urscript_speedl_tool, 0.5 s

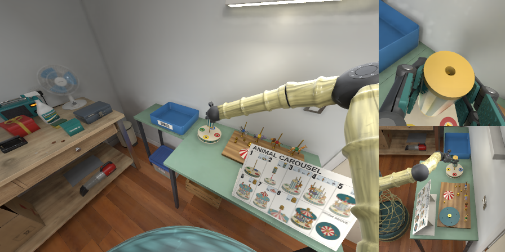R 163 516 768, 9 60 79, 99 0 -11, 50. Camera 711, 0 62 78, 100 0 0

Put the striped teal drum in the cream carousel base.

speedl(in_tool([-0.075, 0.001, 0.060, 0.00, 0.00, 0.00]), a=5)
rq_move(163)
